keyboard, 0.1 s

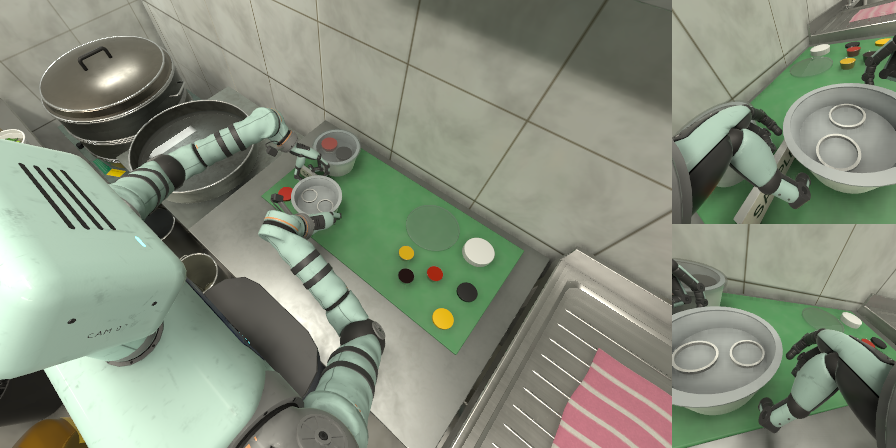R -59 730 421, -9 89 44, 98 0 19, 39, tips 13 4 97, 13 75 97, 5 37 63. L -87 732 569, 9 89 -45, -98 0 -20, 40, tips 14 -4 97, 13 -75 97, 5 -37 62. Base. Camera 803, -2 87 49, 100 3 0

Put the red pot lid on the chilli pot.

R> x1 L> w1 x1
